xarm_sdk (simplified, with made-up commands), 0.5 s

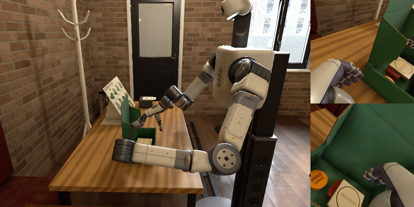R 466 3 930, 8 0 -100, 100 0 8, 96, tips 15 -10 124, 21 103 125, 4 106 125, -13 107 122, -28 105 102. L 532 236 917, -44 -58 -69, -83 55 6, 81, tips 15 1 124, 21 -95 126, 4 -95 125, -13 -96 122, -27 -93 108. Base. Camera 418 993 1413, 2 -94 -33, -100 -2 0
right.set_servo_cartesian([466.0, 3.4, 930.4, 175.2, -0.1, 89.8])
right.set_gripper_position(850)
right.move_thumb(14.8, -9.8, 123.7)
right.move_index(20.9, 102.8, 125.2)
right.move_middle(4.2, 106.4, 125.4)
right.move_ring(-13.0, 106.6, 121.8)
right.move_little(-27.9, 105.2, 101.7)
left.set_servo_cartesian([531.5, 236.1, 917.1, 174.6, -46.1, -119.6])
left.set_gripper_position(720)
left.move_thumb(14.6, 1.4, 124.0)
left.move_index(20.9, -94.9, 125.6)
left.move_middle(4.0, -95.0, 125.2)
left.move_ring(-12.5, -95.6, 121.5)
left.move_little(-26.6, -92.9, 107.7)
base.move(0.0, 0.0, 0.0)

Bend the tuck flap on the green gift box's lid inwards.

right.set_servo_cartesian([463.9, 3.6, 931.4, 175.2, -0.2, 89.8])
right.move_thumb(14.8, -11.8, 122.7)
right.move_index(20.9, 105.4, 124.2)
right.move_middle(4.2, 106.8, 125.3)
right.move_ring(-12.9, 106.7, 121.8)
right.move_little(-27.9, 105.2, 102.3)
left.set_servo_cartesian([531.6, 236.1, 917.0, 174.6, -46.0, -119.6])
left.set_gripper_position(722)
left.move_thumb(14.7, 0.9, 124.0)
left.move_index(20.9, -94.6, 125.5)
left.move_middle(4.1, -95.2, 125.2)
left.move_ring(-12.5, -95.8, 121.5)
left.move_little(-27.6, -95.9, 106.3)
base.move(0.0, 0.1, 0.0)
